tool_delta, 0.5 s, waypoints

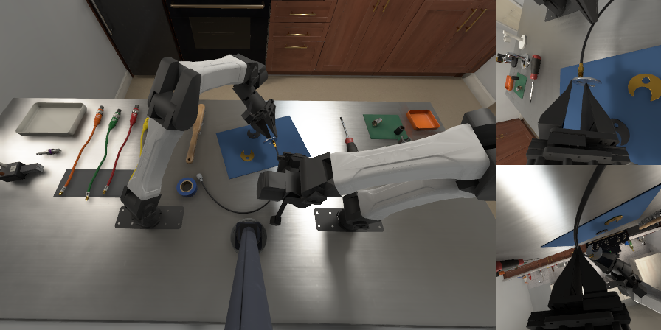R 100 564 272, -5 61 79, -99 -16 6, 2. L 80 547 404, 62 63 -48, -74 67 -7, 22. Camera 1487, 0 88 48, 100 0 0

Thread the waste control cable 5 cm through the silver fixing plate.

R499500500500500500498 L500500500500500500490
